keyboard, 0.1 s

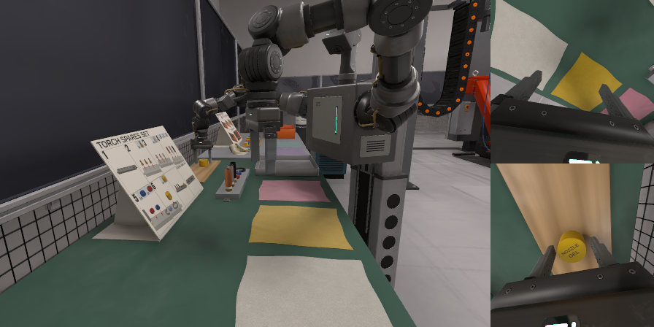R -239 312 1423, 1 100 0, -99 1 11, 66. L 35 133 584, 0 100 0, -22 0 98, 110. Base. Camera 349, -1 23 97, 100 3 0

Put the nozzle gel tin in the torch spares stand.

-
